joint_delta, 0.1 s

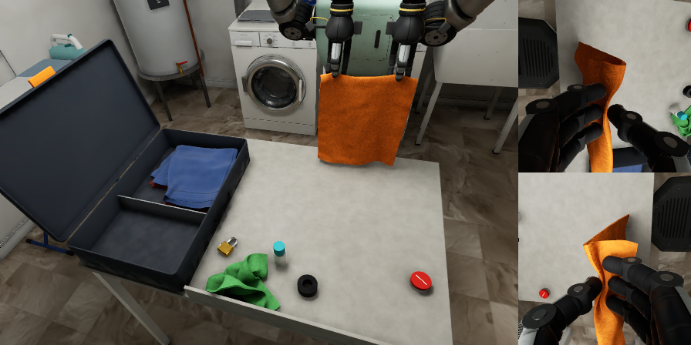R joints 151 19 -100 120 -71 44 12, 379 -32 382, 20 0 -98, -98 -3 -20, 5, tips 0 -11 146, 23 7 146, 0 11 147, -23 7 147. L joints 157 36 -107 129 -75 45 4, 373 141 382, 19 1 -98, 98 2 19, 4, tips 0 12 145, 23 -8 147, 0 -10 147, -23 -8 146. Torso joints 686. Base. Camera 1267 105 853, -64 -31 -70, -34 93 -10

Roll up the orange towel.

R499499499500500500500495t500503499i500500500m500497498r500500500 L499499500499500500500496t500499500i500500500m500502499r500500500 B500500500
